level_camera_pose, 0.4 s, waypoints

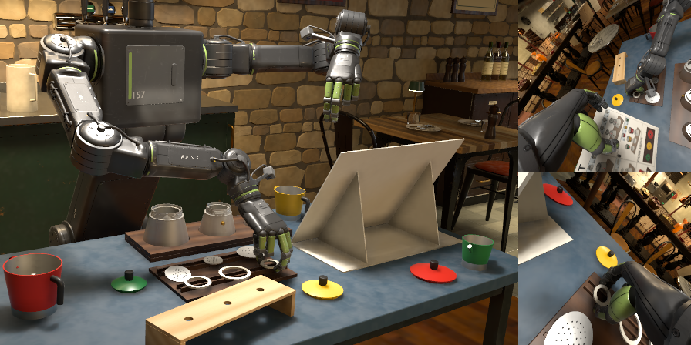R 56 540 1292, 3 100 -3, 73 -5 -68, 38, tips 15 20 125, 24 73 126, 6 73 126, -10 41 63, -22 39 57. L 183 236 1459, -1 100 1, 20 -1 98, 63, tips 15 -7 125, 24 -86 125, 7 -86 125, -10 -40 66, -22 -39 60. Base. Camera 567, 2 26 97, 100 -6 0
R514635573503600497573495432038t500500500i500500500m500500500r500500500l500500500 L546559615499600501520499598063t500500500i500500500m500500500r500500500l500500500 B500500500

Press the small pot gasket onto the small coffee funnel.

R513629583504600497584495445035t500502500i500499500m500498500 L546559615500600500519500598063i500499500l501500499
